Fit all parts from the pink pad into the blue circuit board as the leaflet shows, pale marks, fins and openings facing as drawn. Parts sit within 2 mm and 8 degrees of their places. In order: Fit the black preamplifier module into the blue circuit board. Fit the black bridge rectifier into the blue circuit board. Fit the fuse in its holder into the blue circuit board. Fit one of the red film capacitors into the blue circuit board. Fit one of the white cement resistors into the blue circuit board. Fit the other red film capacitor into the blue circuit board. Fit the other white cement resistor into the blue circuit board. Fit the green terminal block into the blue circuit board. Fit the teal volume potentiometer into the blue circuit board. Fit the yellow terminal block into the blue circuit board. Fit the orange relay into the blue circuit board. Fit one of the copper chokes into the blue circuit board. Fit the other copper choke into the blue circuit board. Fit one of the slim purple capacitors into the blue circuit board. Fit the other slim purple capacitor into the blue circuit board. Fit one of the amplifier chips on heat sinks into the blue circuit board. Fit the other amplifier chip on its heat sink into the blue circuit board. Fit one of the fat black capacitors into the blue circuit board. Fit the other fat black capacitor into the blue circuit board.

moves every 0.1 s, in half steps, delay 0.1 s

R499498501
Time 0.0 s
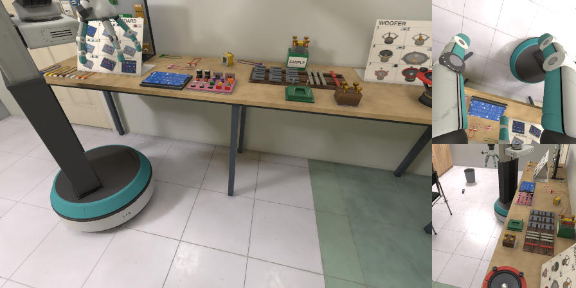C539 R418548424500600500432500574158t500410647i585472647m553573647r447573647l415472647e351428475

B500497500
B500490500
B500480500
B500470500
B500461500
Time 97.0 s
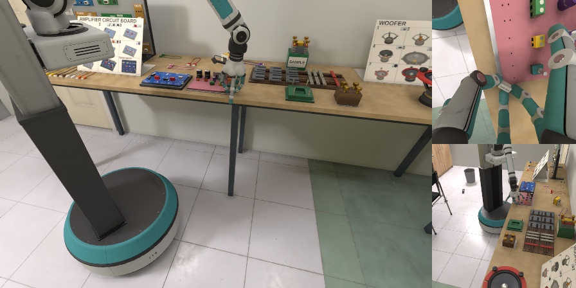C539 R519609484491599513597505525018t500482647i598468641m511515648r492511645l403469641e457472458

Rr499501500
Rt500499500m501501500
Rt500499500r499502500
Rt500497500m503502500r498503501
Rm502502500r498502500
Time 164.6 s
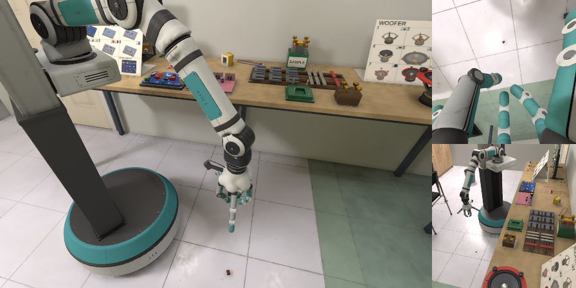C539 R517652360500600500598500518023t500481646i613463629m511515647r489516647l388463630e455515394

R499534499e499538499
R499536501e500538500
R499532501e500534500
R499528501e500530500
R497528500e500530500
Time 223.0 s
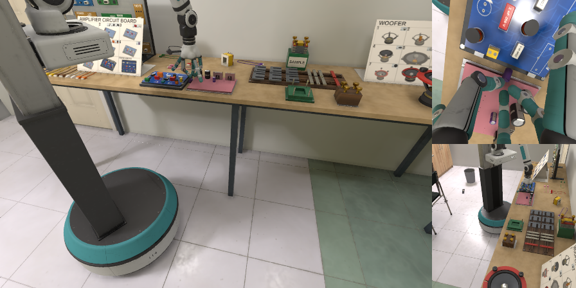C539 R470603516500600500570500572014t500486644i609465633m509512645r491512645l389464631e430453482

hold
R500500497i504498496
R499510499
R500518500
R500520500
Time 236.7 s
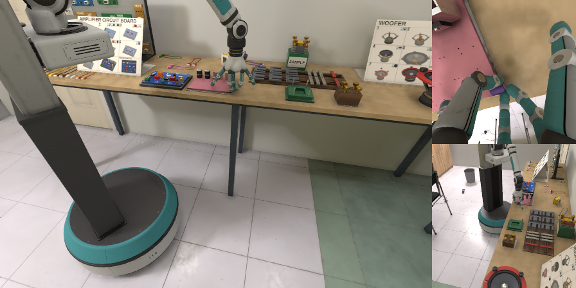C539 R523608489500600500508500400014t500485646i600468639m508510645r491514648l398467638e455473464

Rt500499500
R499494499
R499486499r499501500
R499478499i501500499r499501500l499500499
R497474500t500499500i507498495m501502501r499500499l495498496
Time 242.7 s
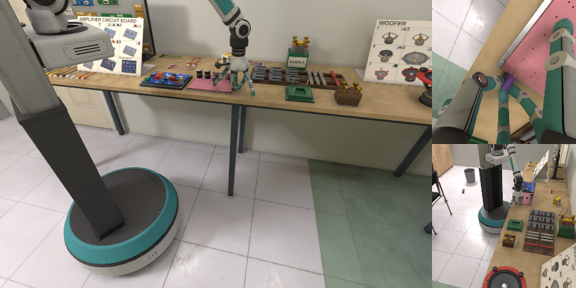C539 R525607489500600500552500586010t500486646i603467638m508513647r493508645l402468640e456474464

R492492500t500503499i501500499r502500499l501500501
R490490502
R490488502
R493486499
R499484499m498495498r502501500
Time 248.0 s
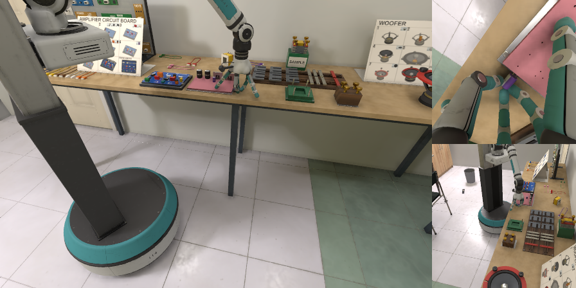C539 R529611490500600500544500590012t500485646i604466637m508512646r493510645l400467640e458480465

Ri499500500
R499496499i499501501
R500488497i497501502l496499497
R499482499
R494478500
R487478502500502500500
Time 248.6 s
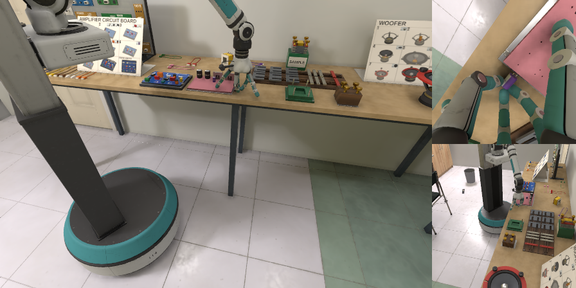C539 R529609490500600500544500590012t500486646i601467639m509513647r493510645l399467639e457477464

R477484503500506500500i498501501m498496498
R473492505500510500500
R479494505500514500500
R484498502500510500500i498500501m499496498
R492500500500504500500
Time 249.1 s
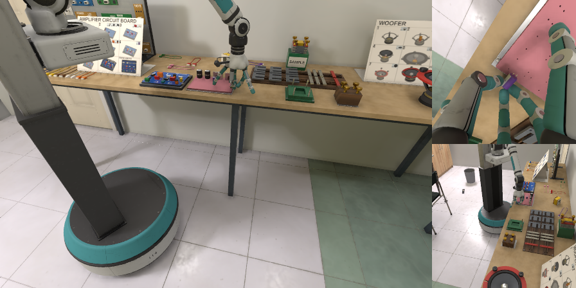C539 R524606491500600500551500586012t500486646i599468640m508513647r493510645l398467639e455473465

hold
hold
R500500500
R501502499
R501502499
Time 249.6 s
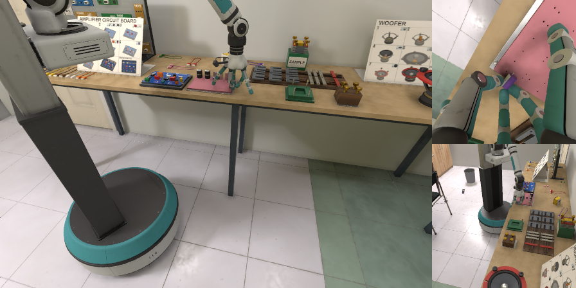C539 R523607491500600500551500586012t500486646i597468641m509512646r493510645l398467639e455473465

R501502499
R500504500
R499504499
R497502500
Rt500502499m499497498l498499499
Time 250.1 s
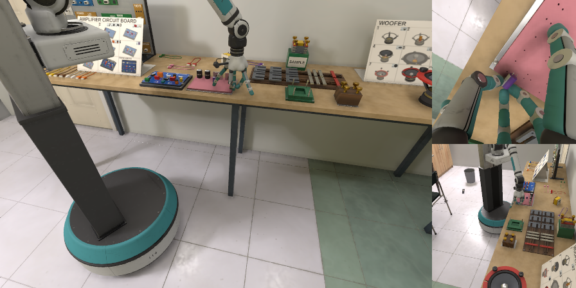C539 R524608491500600500551500586012t500486646i597468641m509512646r493510645l398467639e455474465

Rt500501500m500499500l499500500
Rt500499500m500501500
R499500499r499501500l501500501
R499502499
Rm501500500
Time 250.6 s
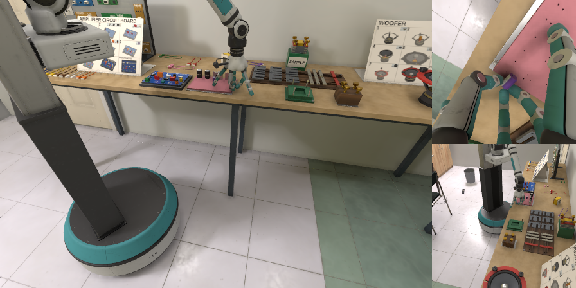C539 R524609491500600500551500586014t500484646i597468641m509513647r493511645l399467639e456475465

R499500499
Rt500501501i515495488m500498500r499502502l488496490
Rt500500501m500499499r498502501
Rt500503498i510497493m498496498r500499500l492498493
Ri498501502l501500500
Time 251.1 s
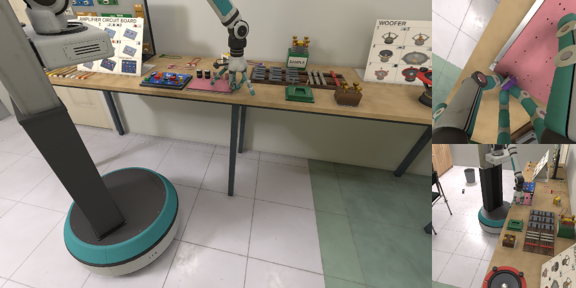C539 R524609491500600500551500586014t500485646i611464631m509513646r491512645l389464631e456475465

Rt500504498i495502504m498497499r502498499l505502504
Ri494502505m498497499l506502505
Ri494502505l506502505
R501492499i494502504m498496498l506502505
R503486497l506502504
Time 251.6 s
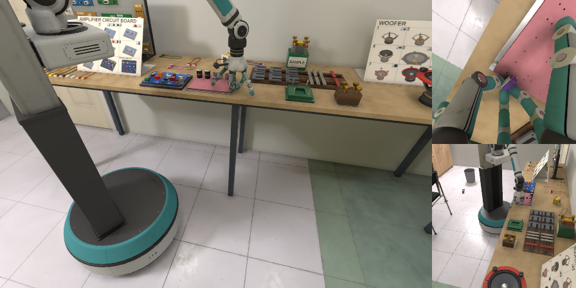C539 R524608491500600500551500586012t500486646i601467639m509513647r493510645l397467638e456475465

R501484499
R499486499i498501501m498495498
R499490499l502501501
hold
hold
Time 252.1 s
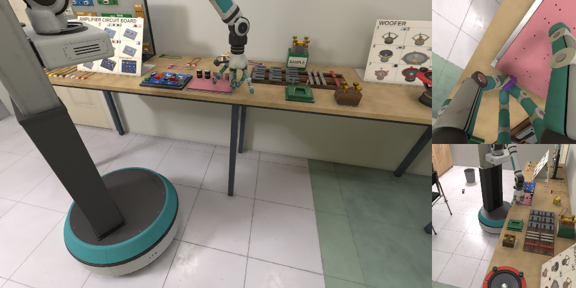C539 R524606491500600500551500586012t500486646i598468640m508513647r493510645l402468640e455473465

R507496498
R513498495
R517498494
R514500494
R507508496
R503518497
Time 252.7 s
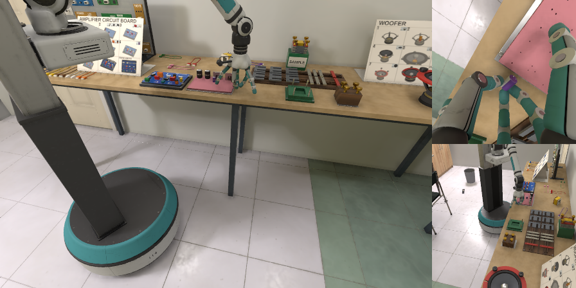C539 R528606490500600500551500586012t500486646i598468640m508513647r493510645l402468640e457476464

R500518500
R497514500
R494506500
R492500500
R492494500
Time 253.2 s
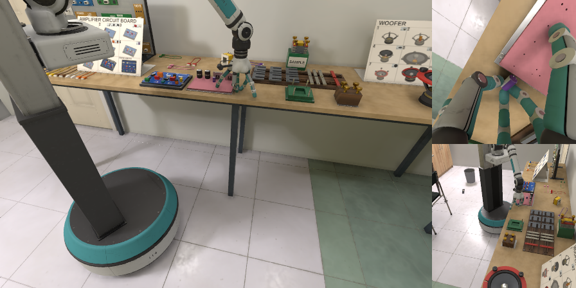C539 R527610490500600500551500586012t500486646i598468640m508513647r493510645l402468640e457478465

R494490500
R494490500
R494490500
R494492500
R494490500
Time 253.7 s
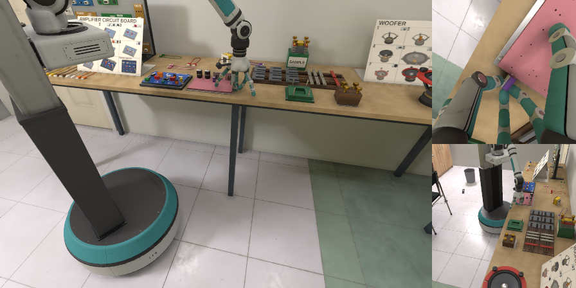C539 R526608491500600500551500586012t500486646i598468640m508513647r493510645l402468640e456476465

R494490500
R494492500
R494494500
R493492502
R492492500t500502499i499500501m499494497r500499500
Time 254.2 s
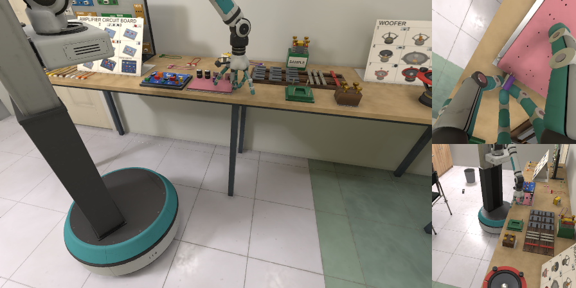C539 R525606491500600500551500586012t500486646i598468640m508513647r493510645l402468640e455474465

R492492500
R496486499
R500482500
R501484499
R499488499
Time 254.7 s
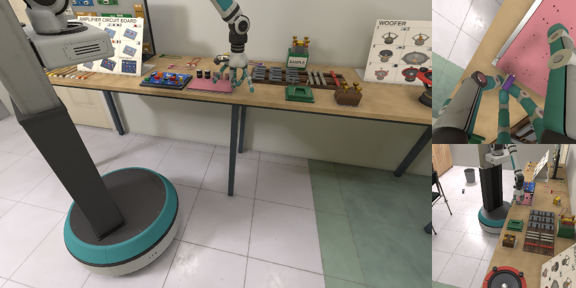C539 R524604491500600500551500586012t500485646i597468641m509511646r493509645l402468640e454471465

R499492499
hold
hold
hold
R507498498
R514498497
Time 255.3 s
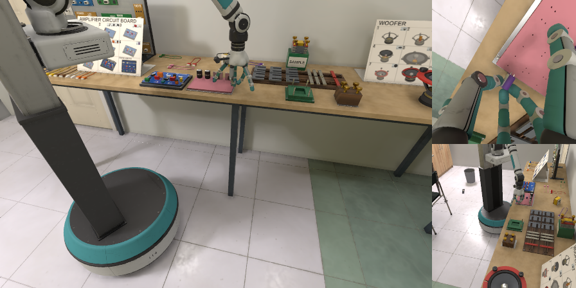C539 R525603491500600500551500586012t500485646i597468641m509511646r493509645l402468640e454471464

R518498495
R518502495
R511518497
R501534499
R499532499t500504498m498496498
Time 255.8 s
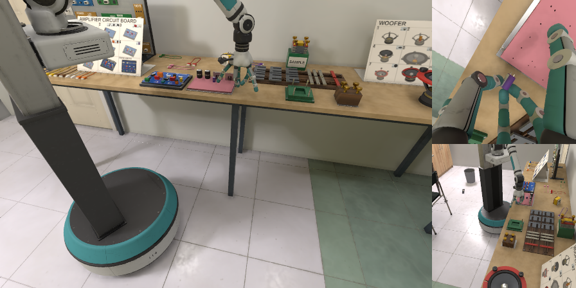C539 R529606490499600500551500586012t500485646i597468641m509511646r493509645l402468640e457477464

R499518499
R493506499
R489500500
R492492503
R493490502
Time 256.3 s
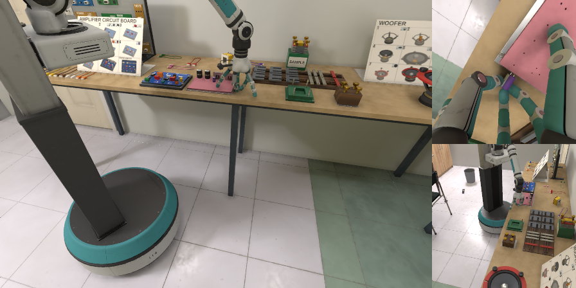C539 R528609490500600500551500586011t500485646i597468641m509512646r493509645l402468640e457477465

R492490500
R492492500
R493490502
R493490502
R492492500
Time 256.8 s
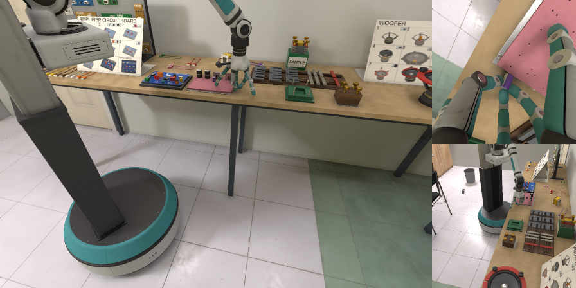C539 R526607491500600500551500586012t500485646i597468641m509512646r492510645l402468640e456475465

R492494500t500502499i501500499m499496498l499499500
R492494500i502499498l498499499
R490494502i503499498m499497498l498499499
R490494502i503499498l498499499
R490494502
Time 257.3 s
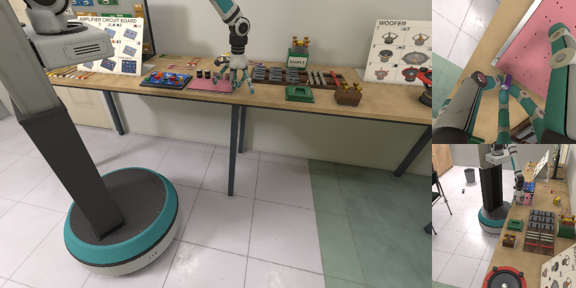C539 R524606491500600500551500586012t500485646i599467639m509512646r492510645l400468640e455473465

R490496502
R490496502r500501500l498500498
R489498500
R490498499
R494490500l501500501
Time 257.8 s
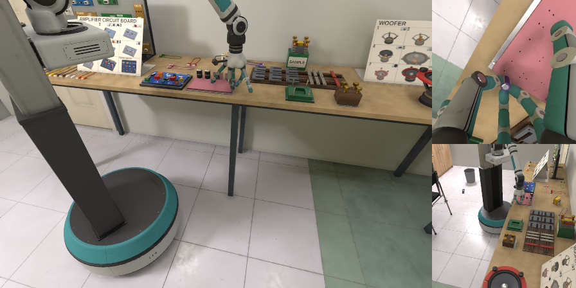C539 R522606492500600500551500586012t500485646i601467638m509512646r493510645l397467637e454471465

R500484500
R501484499i500500501
R500486497i499500501
Rt500503499
Ri500501500r500499500l500500499
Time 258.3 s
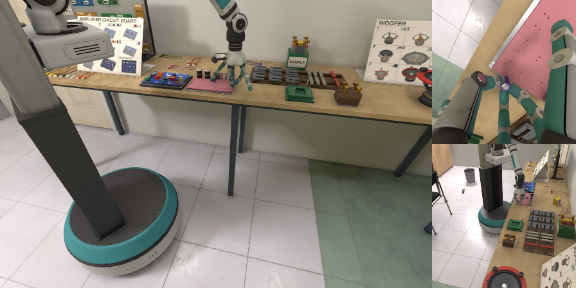C539 R522602492500600500551500586012t500485646i601467639m509512646r493510645l399467639e453469465

Ri499501500m498496499
Ri499501501l501500500
Rm498496498r501500500l502501501
hold
R499496499
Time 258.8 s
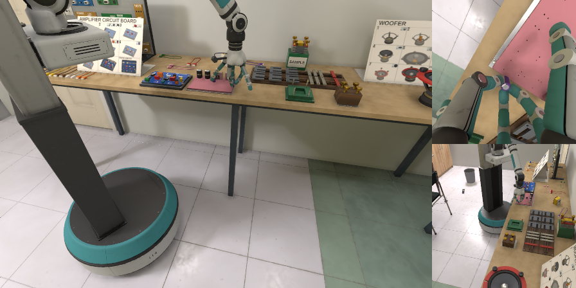C539 R522603492500600500551500586012t500485647i599468640m509512647r493510645l400468639e453469465

R499488499
R497476500
R497458500
R494448500500498500500
R479456502500490500500t500504498m498495498r500499500l501500501
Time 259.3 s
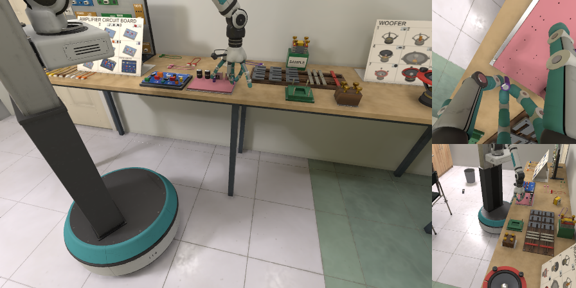C539 R521595492500600500551500586012t500485647i599468640m509512646r493510645l401468640e450464464

R459472505500480500500
R431486512500464500500
R407494517500450500500
R389496522500442500500
R380498522500436500500
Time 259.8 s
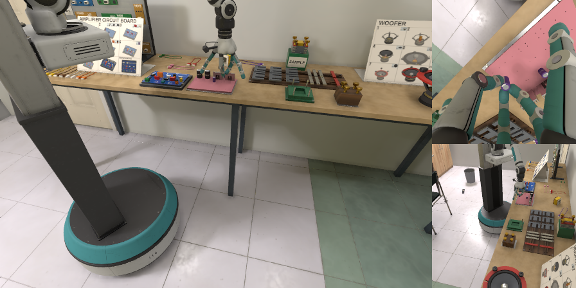C539 R502591496500600500517500599011t500485646i599468640m509512647r493509645l402468640e440452466

R375498522500434500500
R375498522501434501500
R376498520500434503500
R378500522499434501500
R378498522500434500500
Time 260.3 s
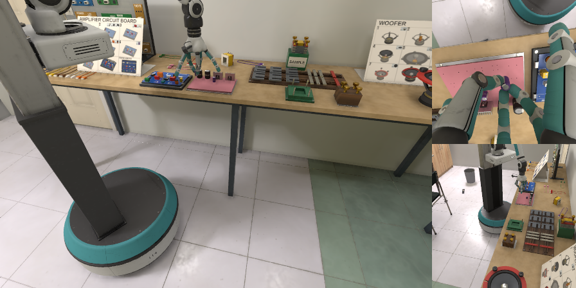C539 R468591502500600500456500590011t500485646i599468640m509512647r493509645l402468641e425442471

R376498520501436501500
R376498520501436501500
R379500520501436501500
R386498519499438501500
R397500518499444501500
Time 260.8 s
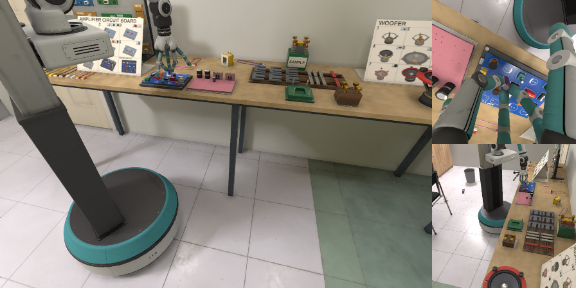C539 R435591508501600500413501549011t500485646i599468640m509512647r493509645l402468641e410436475

R421506514501458501500
R446514507501472501500
R475528504501486501500
R492540500
R500536497
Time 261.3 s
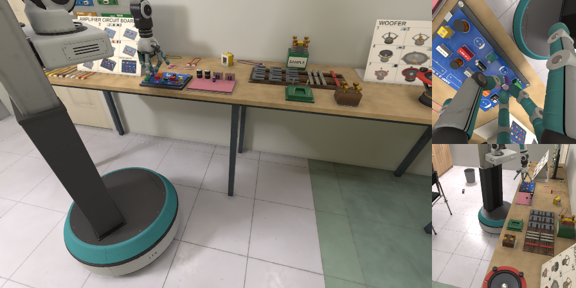C539 R423596511501600500404501527011t500485646i599468640m509512647r493509645l402468641e406438482

R500524497
R500510497
R501502499
hold
hold
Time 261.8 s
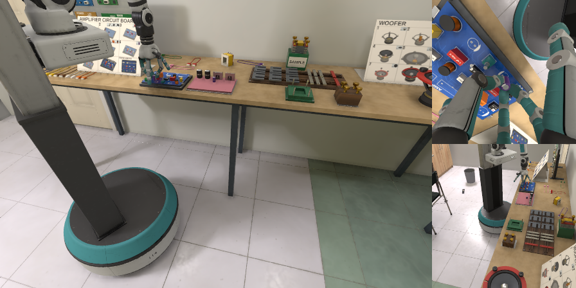C539 R423601511500600500404500527011t500485646i599468640m509512647r493509645l402468641e408441485

hold
hold
hold
R501498496
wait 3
R501500499
R501502499
R501504499
R500506497
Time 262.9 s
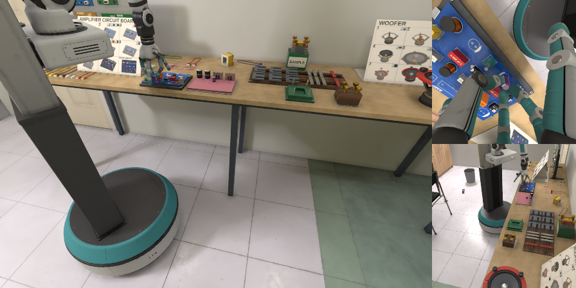C539 R423601511500600500404500527011t500485646i599468640m509512647r493509645l402468641e408441485

R500504497
R500502497
hold
R500500497
hold
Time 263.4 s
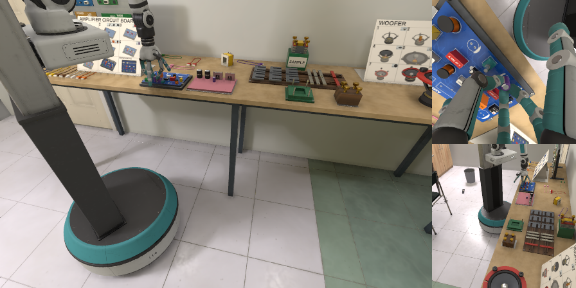C539 R423603510500600500404500527011t500485646i599468640m509512647r493509645l402468641e409442486

hold
R500500500t500505498m497494497r501499499
R500502500m497495497r501498498l501500500
Rt500502499m499498499r500499499l501500500
Rt500499500m500501500r500501500l499500500
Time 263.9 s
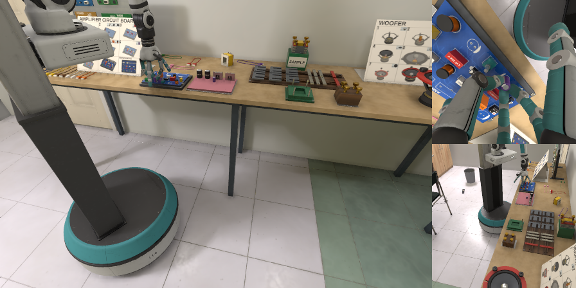C539 R423603511500600500404500527011t500486647i599468640m508512647r493509644l403468641e409442486

Rm501501500r499501501l499500500
Rt500499500r499502501
Rt500499500m501501500
R500498497t500499500
R500492497
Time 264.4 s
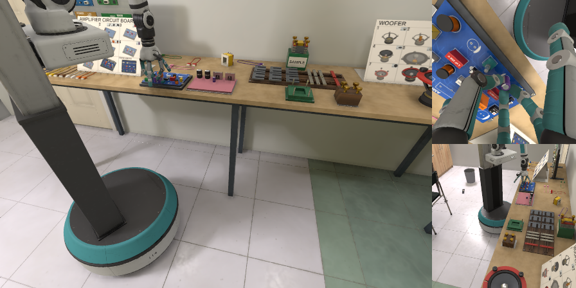C539 R423603511500600500404500527015t500484647i599468640m510514647r492511645l402468641e409442486

R500486497i504499497r499501500l496499497
R500478497i509497494r499502501l491497493
R503474497i510496492r498502501l489496491
R517468500500498500500i509497492r499502501l490497493
R538464500500494500500i506498494l494498495
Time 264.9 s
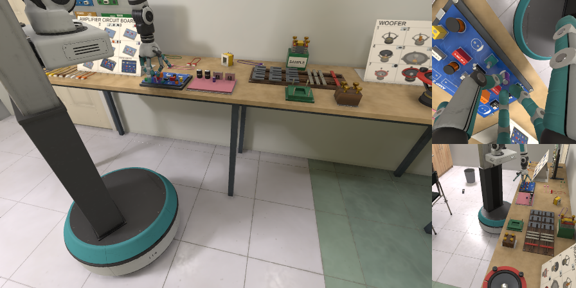C539 R426596511500600500404500526017t500483647i609465632m510514647r491513646l390464632e407438482

R569474502500488500500i504499496l496499497
R595490502500486500500i503499498l498499498
R615498504500482500500r499501500
R627500505500480500500
R632500503500480500500
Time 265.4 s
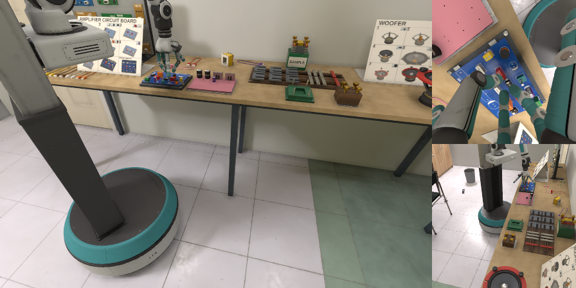C539 R455594512499600500401499511018t500483647i613463629m510514647r490514646l388463630e419441478

R632498503501480499500
R632498503500480497500
R630498505500480497500
R620498504499482499500
R605502503500484500500
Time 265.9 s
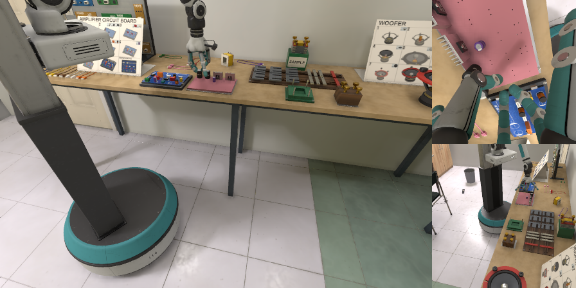C539 R486594514499600500400499495018t500483647i613464629m510514647r490514646l388463629e434452476

R575514502501488499500
R547526500501492499500
R521526501
R506520500
R499512499
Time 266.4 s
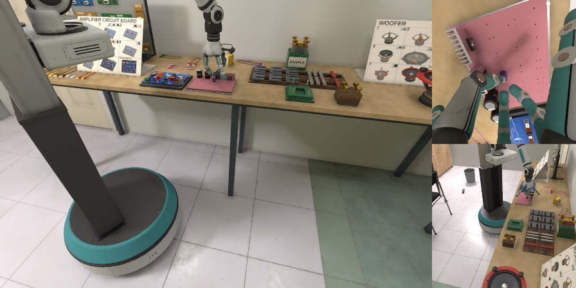C539 R498600514499600500401499488018t500483647i613464630m510514647r490514646l388463629e441461477

hold
hold
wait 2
R500508500
R501518499
R501520499
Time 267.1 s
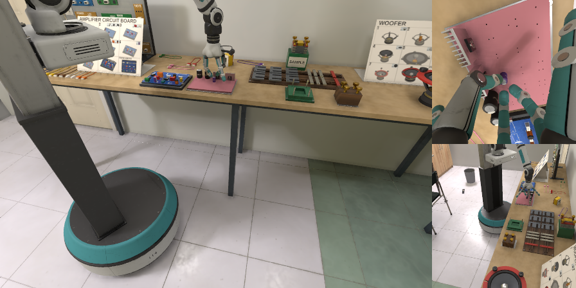C539 R498603515500600500401500488018t500483647i613464630m510514647r490514646l388463629e442463478

R501514499t500502500m499498500r501499500
R499508499t500506500m497495500r503496500
R499504499
Rm496495500r503496500
Rt500503498m498497498r501499499
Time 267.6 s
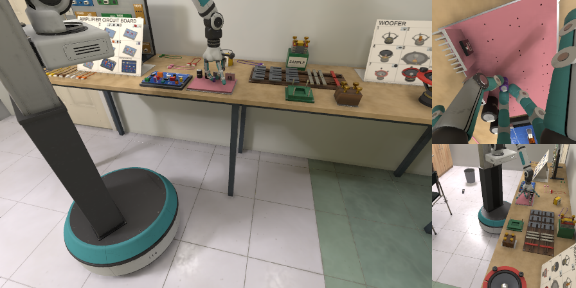C539 R498605515500600500401500488013t500486648i613464630m508512648r491512647l388463629e443464478

Rt500506496i498501502m496495496r502496497l503501503
Ri495501504l506502505
Ri494502505m497495497r502497498
Ri495502504l506502505
R499496499i494502505l506502505
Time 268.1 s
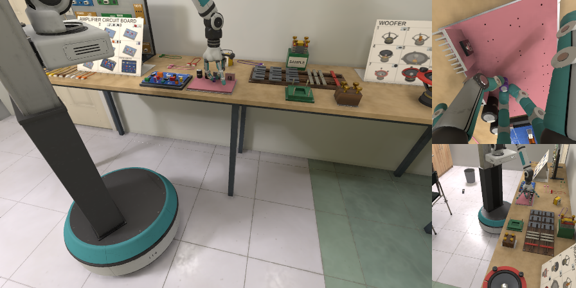C539 R498605515500600500401500488012t500487647i607465634m508512647r491512647l393465634e443464478

R499488499i494502505m497495497l506502505
R499480499
R499476499i498501501l503501502
R497466497
R493450496
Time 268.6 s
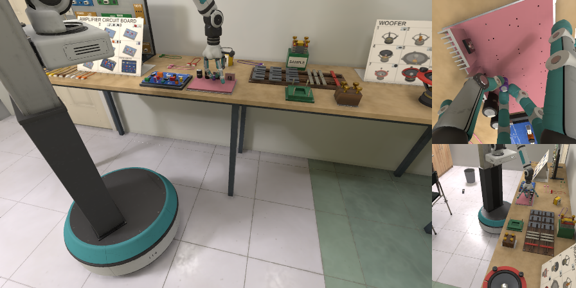C539 R498601515500600500401500488012t500487647i601467639m508512647r491512647l400467639e441461477

R477446495i497501501l501501501
R453458491
R427474486
R405488481
R388496479i499500501l499500499
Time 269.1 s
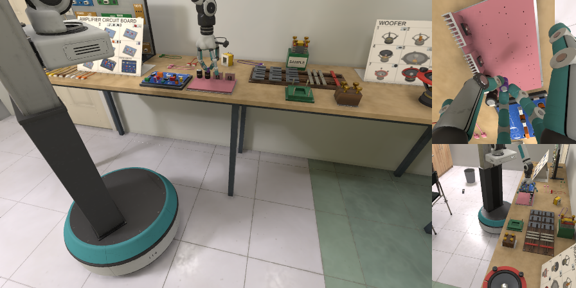C539 R483591512500600500401500488012t500487647i598469640m508512647r491512647l401468640e432449474

R378500478
R378500478
R381498478t500505498l501500501
R393502479
R413510484
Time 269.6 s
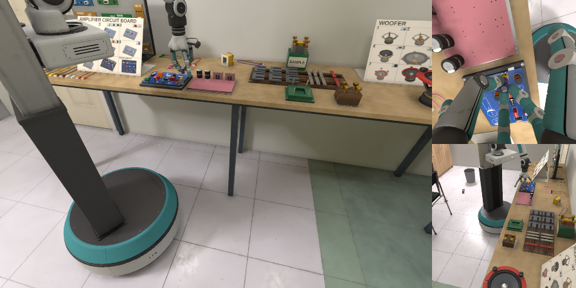C539 R454591507500600500401500488012t500487647i597469641m508512647r491512647l400468640e417438474

R440522488t500505497l499499499
R466536492
R486538495
R497530497
R500516497l501500500
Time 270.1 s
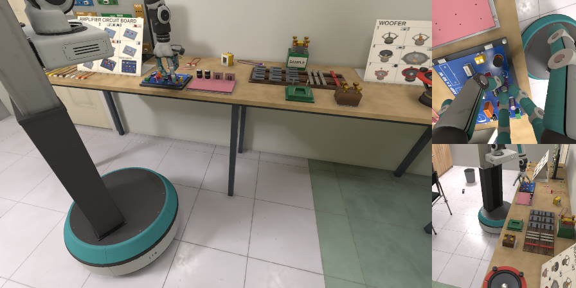C539 R443599505500600500401500488012t500487647i597469641m508512647r491512647l400467639e418442479

R500506497
Rl502501501
hold
hold
R501500499
R504502498
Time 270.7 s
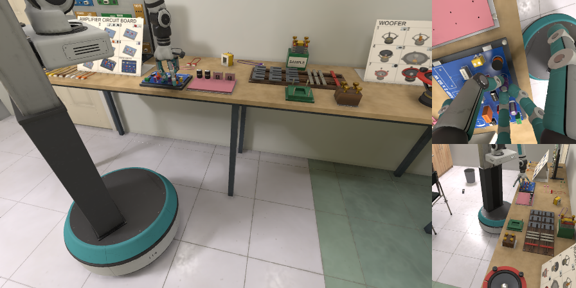C539 R443601505500600500401500488012t500487647i597469641m508512647r491512647l401468640e419443479

R503504497
R500504497
R499504499
hold
R500500497
